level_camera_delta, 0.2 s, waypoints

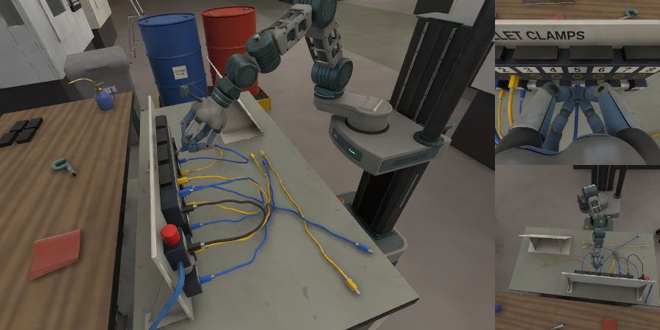R -202 414 597, -66 72 -21, 27 49 83, 5, tips 0 -9 156, 9 0 156, 0 15 156, -16 0 156. Base. Camera 632, -4 65 76, 100 6 0

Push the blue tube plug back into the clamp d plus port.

R497503500498500505495t500516490i474500482m500477485r525500484 B500500500
